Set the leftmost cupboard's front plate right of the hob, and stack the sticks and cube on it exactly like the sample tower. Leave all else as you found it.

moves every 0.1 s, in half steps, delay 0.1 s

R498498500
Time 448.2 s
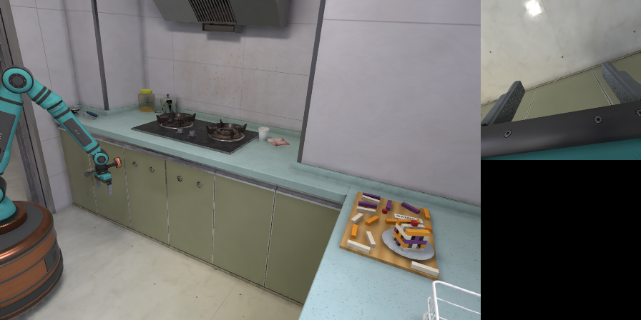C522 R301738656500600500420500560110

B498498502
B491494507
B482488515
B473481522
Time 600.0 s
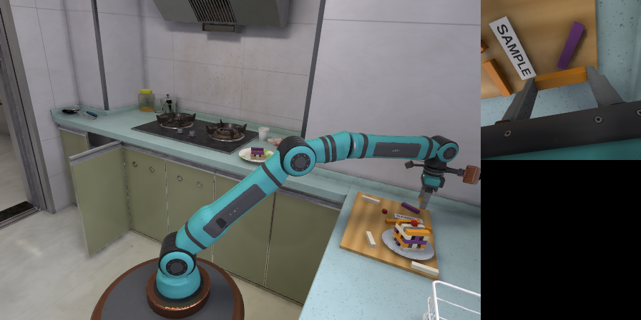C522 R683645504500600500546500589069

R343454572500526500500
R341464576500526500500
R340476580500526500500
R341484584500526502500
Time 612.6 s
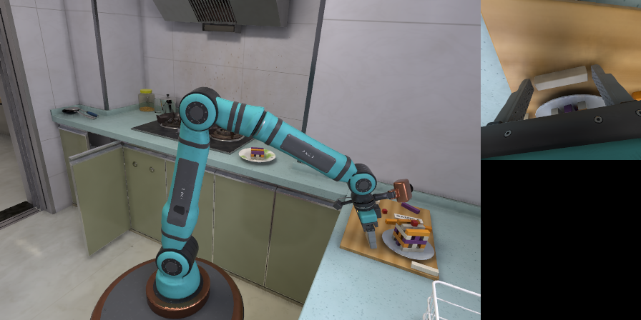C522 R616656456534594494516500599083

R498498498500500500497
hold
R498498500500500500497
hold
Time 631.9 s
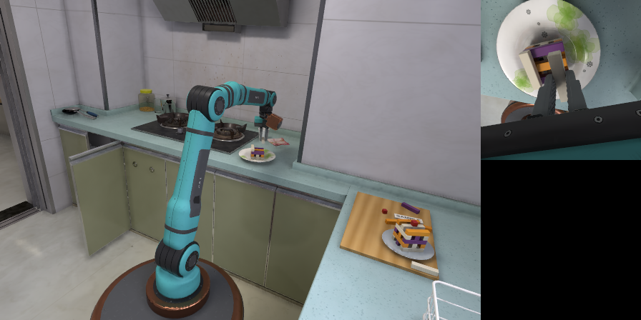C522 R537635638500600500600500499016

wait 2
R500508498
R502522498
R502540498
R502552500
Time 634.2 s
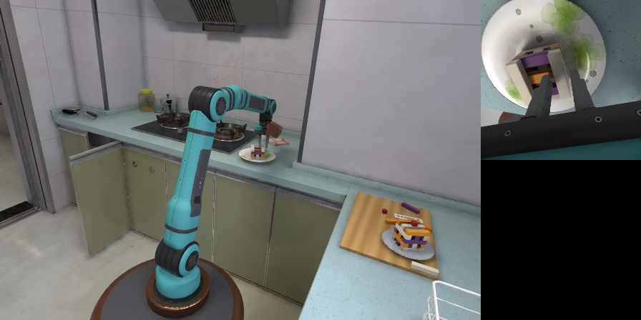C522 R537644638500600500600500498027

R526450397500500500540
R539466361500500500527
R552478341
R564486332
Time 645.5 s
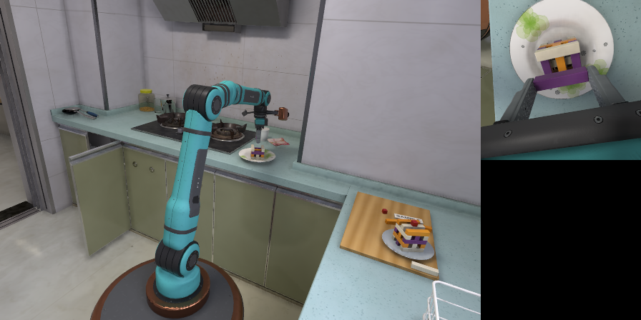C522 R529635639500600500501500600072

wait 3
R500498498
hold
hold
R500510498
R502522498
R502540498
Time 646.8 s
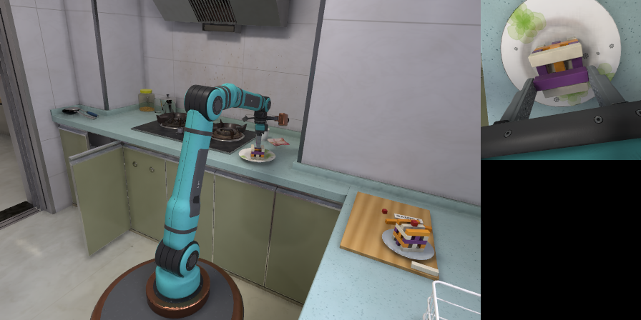C522 R530645639500600500502500600072

R500520498
hold
R498502498
hold
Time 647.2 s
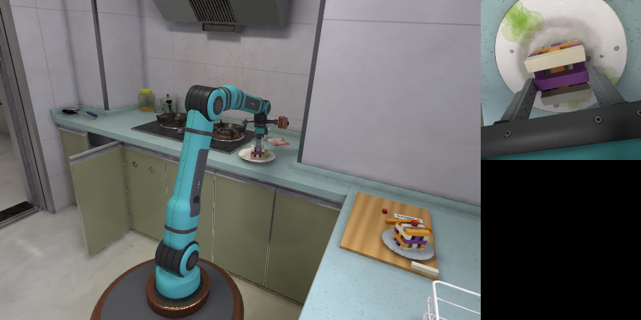C522 R530647639500600500502500600072

hold
R498498498500500500512
hold
hold
hold
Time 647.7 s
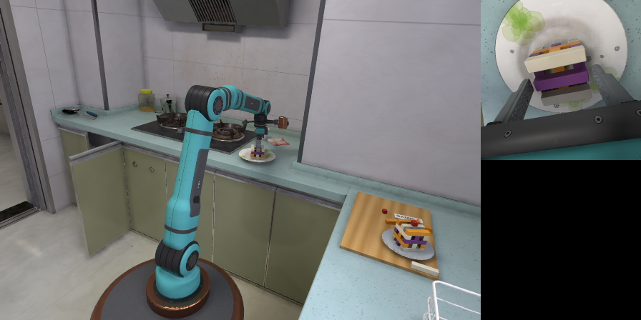C522 R530648638500600500502500600084

R498492500
R498482500
R495464493
R491446482
R481438456502500500497
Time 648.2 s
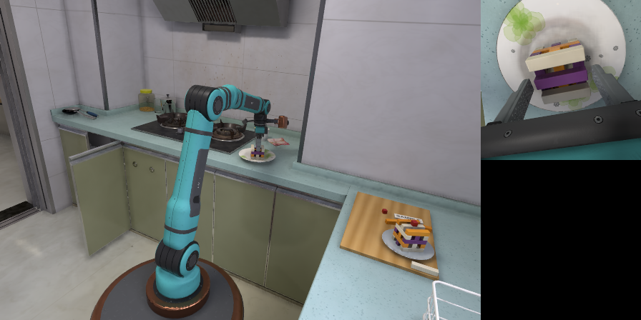C522 R530645638500600500502500600084

R469444420502500500496
R464458382
R465472352
R480482336
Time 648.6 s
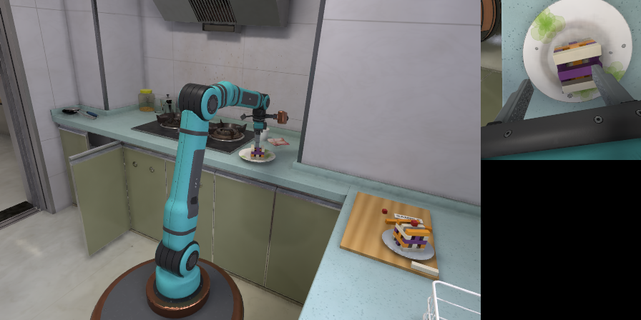C522 R526637626500600501502499600083

R499490329498502500497
R520492329
R539494332498502500497
R557496335
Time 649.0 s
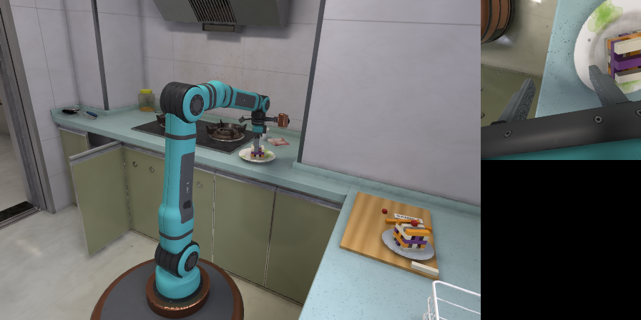C522 R525635599500600501502499600074

R575498340498500500497
R588498345
R599498351498500500497
R611498355
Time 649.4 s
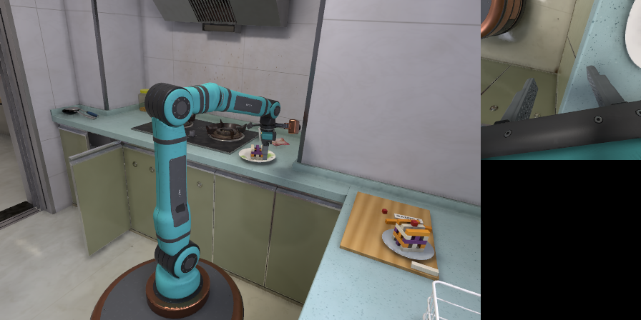C522 R537635575499600501503499600068

R618498360498502498497
R625498365
R630498370498502498497
R633498375
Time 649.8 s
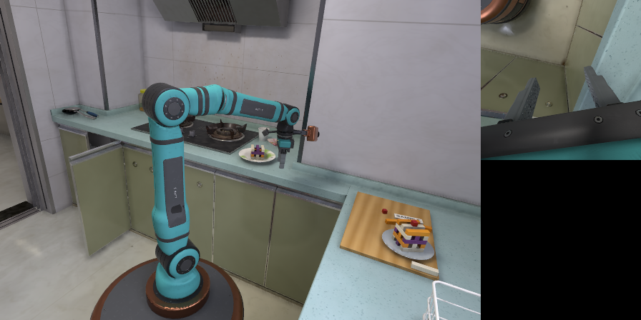C522 R552635555499600501503499600065

R637498378498500500497
R640498382
R644498385498500498497
R645498389
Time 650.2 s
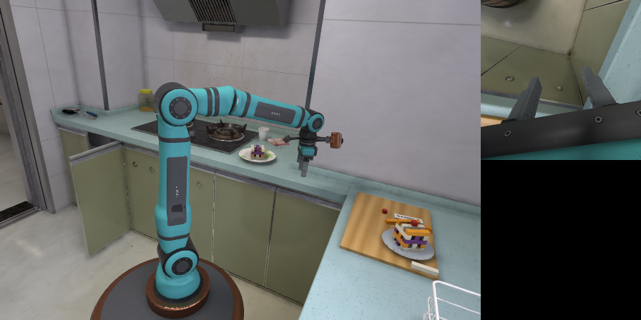C522 R573635536499600501504499600059

R647498392498502498497
R648498394
R652498395498500500497
R654502397498500500500
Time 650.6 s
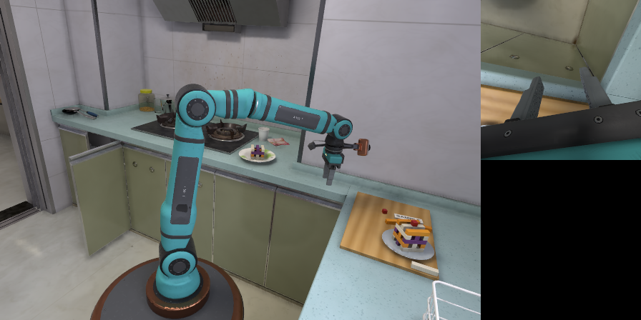C522 R598635517499600501505499600050

R654506399498500500497
R653514403
R652522407498500498497
R647530412
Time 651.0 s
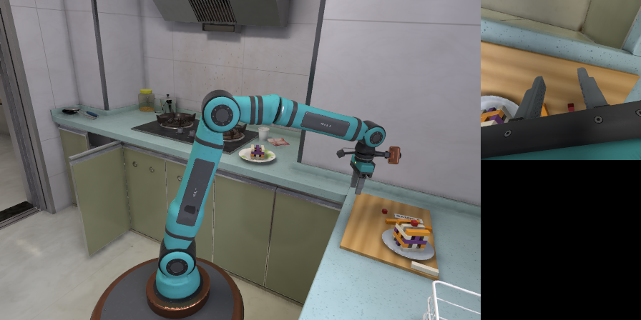C522 R622636501499600500505500600044

R638536419500502498497
R620536430
R597532444500502498497
R570524459
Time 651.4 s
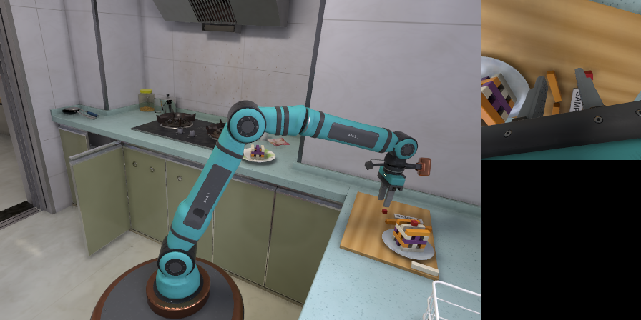C522 R644642488499600501505499600038

R543514473498500498497
R523508484
R510502492500500500497
R503500496500500500500
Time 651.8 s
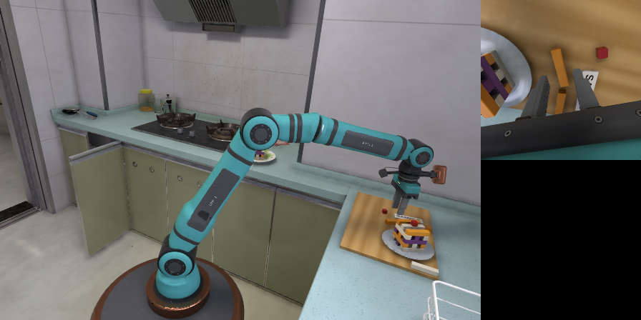C522 R651645484500600500506500600032

R500498500500500500497
hold
R498496500
hold
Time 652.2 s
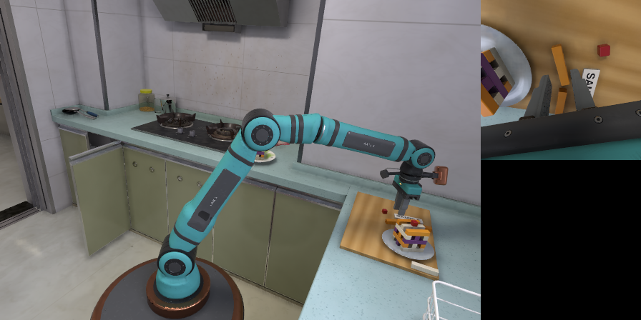C522 R652645484500600500506500600029

hold
R496496499
R496496499
hold
R496496499
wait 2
R498512498
R500528498
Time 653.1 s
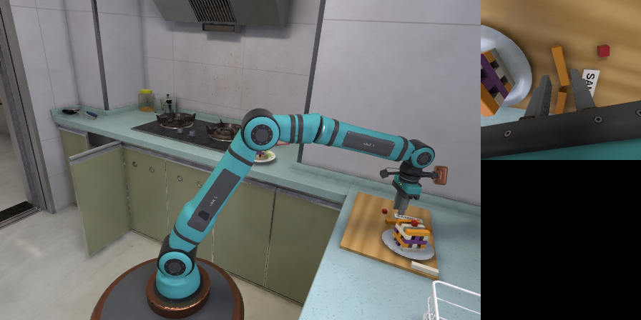C522 R651645484500600500506500600029

R502550498
R502558498
R500554500
R498540500
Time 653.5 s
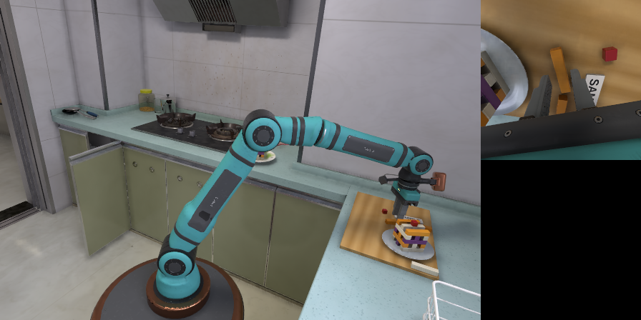C522 R652654484500600500506500600029

R498522500
hold
hold
R498498500500502500497
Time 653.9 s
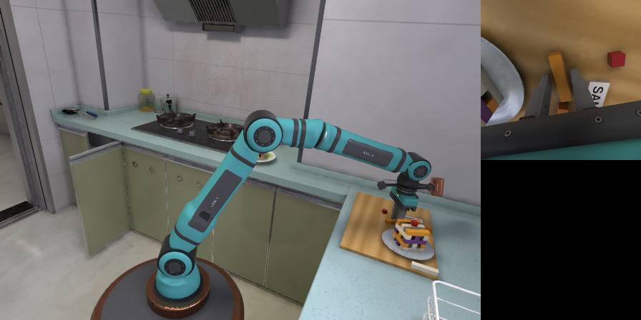C522 R652657484500600500506500600029

R498498500500502500496
R498498500500500500497
hold
R496496499500500500497
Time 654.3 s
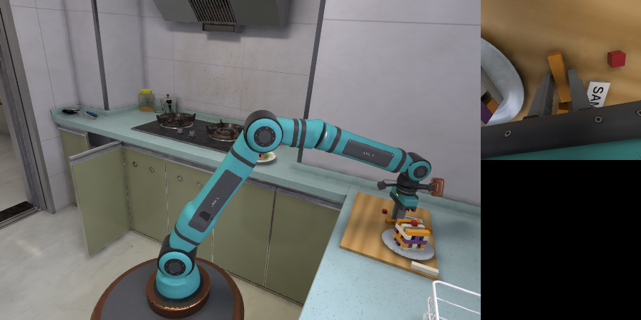C522 R652657484500600500506500600023

hold
R496496497500500500497
hold
R498496498500500498497
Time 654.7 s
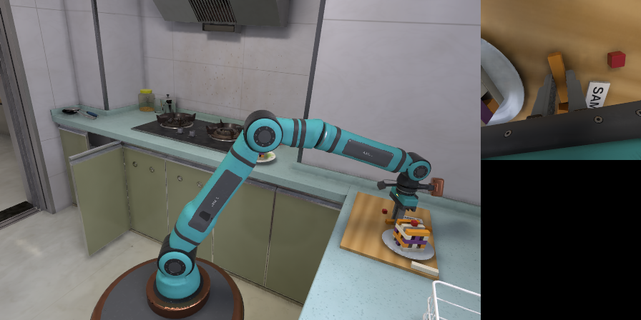C522 R652657484500600500506500600017

hold
R498494500
R498482500500500500500
R498466500
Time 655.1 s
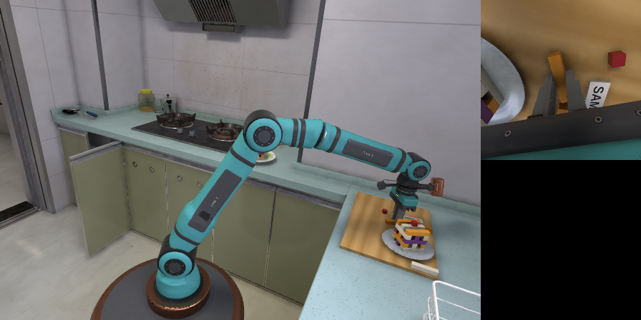C522 R652656484500600500506500600015

R498452500
R498450500
R498462500
R498478500
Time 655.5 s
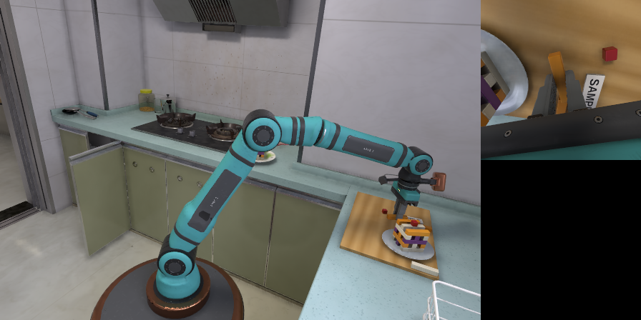C522 R652650484500600500506500600015

hold
hold
hold
R483484507
R464470518
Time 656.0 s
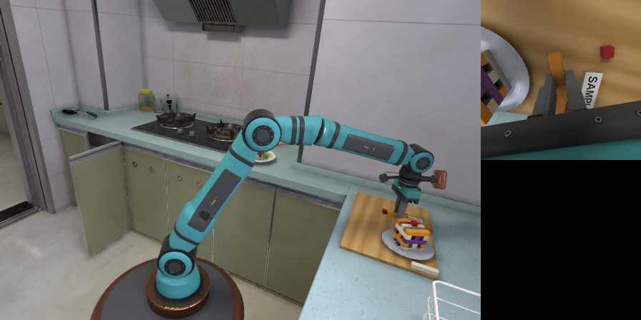C522 R652649484500600500506500600015

R431444537
R404426552
R379416566
R365416576
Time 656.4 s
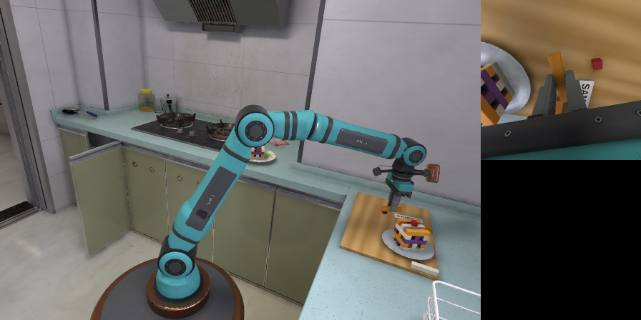C522 R642641490500600500506500600015

R356430582500498500500
R350444590
R348462593
R345474597
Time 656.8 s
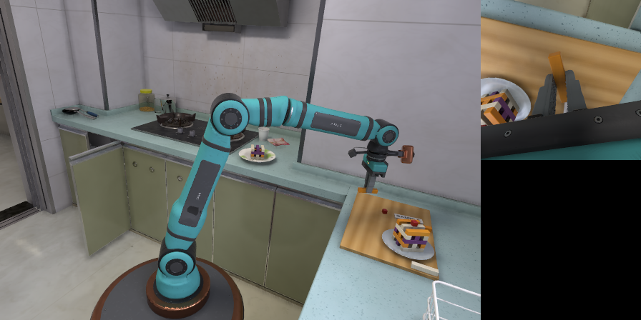C522 R620631503500600500505500600015

R344486601
R344492603
R346496605
R347496607502498502500
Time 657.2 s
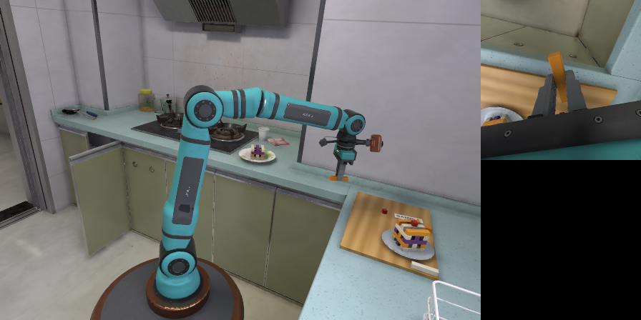C522 R596628519501600499505501600015

R351498612
R354498615
R355498619
R359496624
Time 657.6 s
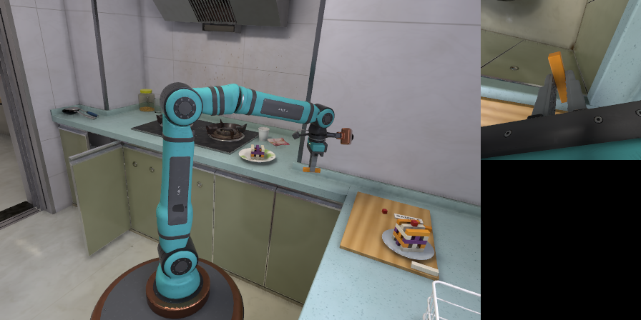C522 R575628535500600499504501600015

R362496628502498500500
R367498631
R373498636
R378498641
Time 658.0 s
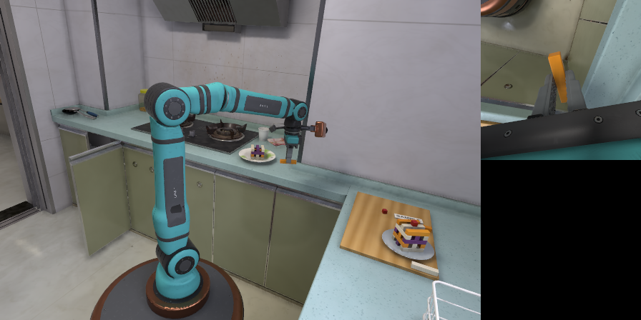C522 R554628555500600499503500600015

R387498647
R394498652
R407498660
R418498666502498502500
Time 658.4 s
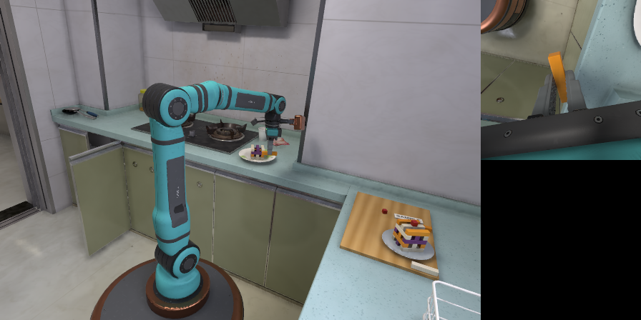C522 R536628577501600500503500600015

R433498673
R449500676
R471504680
R489506681
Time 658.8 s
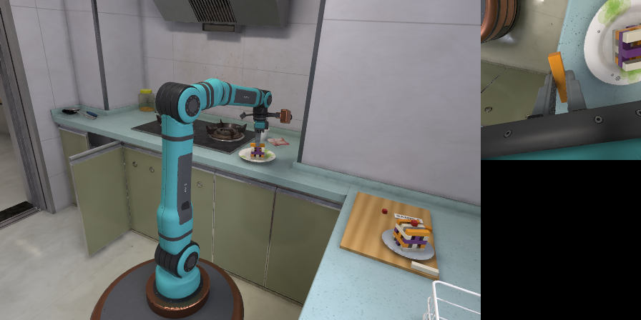C522 R524628607500600500502500600015

R508508674
R522510662502498500500
R530510633
R531508601
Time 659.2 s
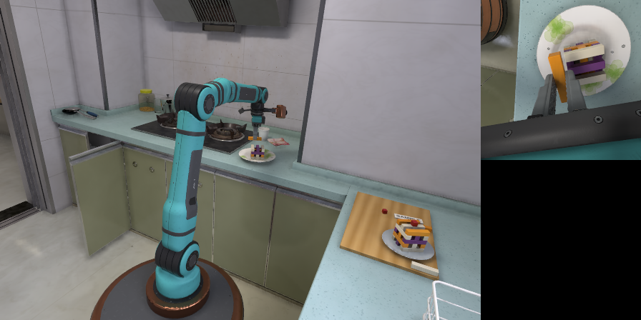C522 R525629631500600499502501600015

R523504565
R515500539
hold
hold
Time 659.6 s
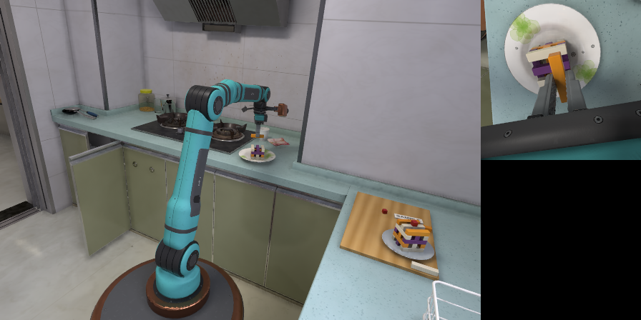C522 R529631645500600500501500600015

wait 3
R500498498
R502500498
hold
R502500498
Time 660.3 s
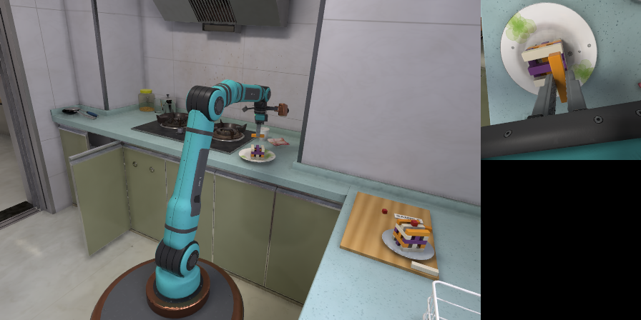C522 R530631645500600500501500600015

hold
hold
R500508498
R500520498
R502540498
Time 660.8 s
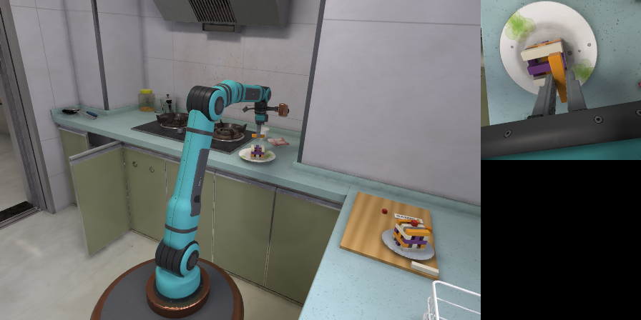C522 R530632645500600500501500600015

R502550498
R502552498
R500546498
R500532500
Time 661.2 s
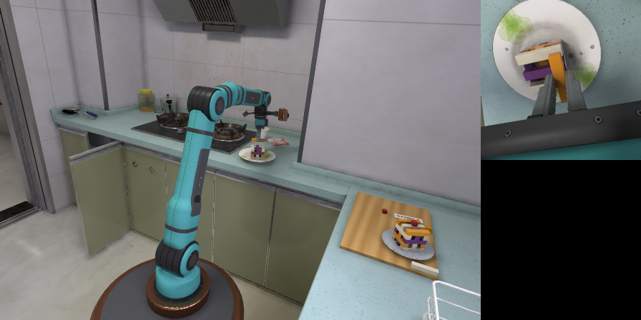C522 R530640645500600500501500600015

R498520498
hold
R498502498
hold
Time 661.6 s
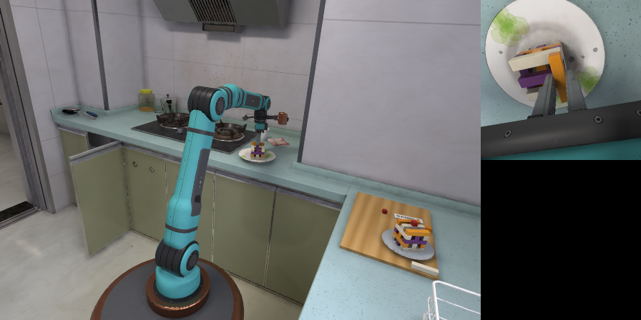C522 R530643645500600500501500600015

hold
R498500500500500500512
hold
hold
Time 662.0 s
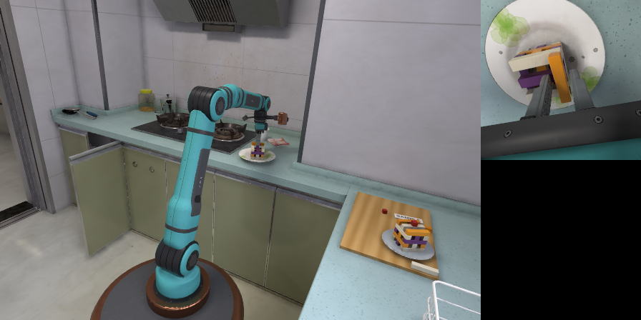C522 R530644646500600500501500600027

hold
R500490498
R500480498
R497464491
R493446483500496500500
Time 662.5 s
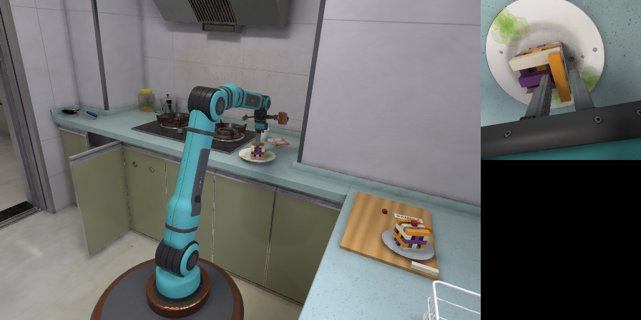C522 R530642645500600500501500600027

R484440455500490500540
R472444418500480500540
R466460378500472500540
R467472350500464500526
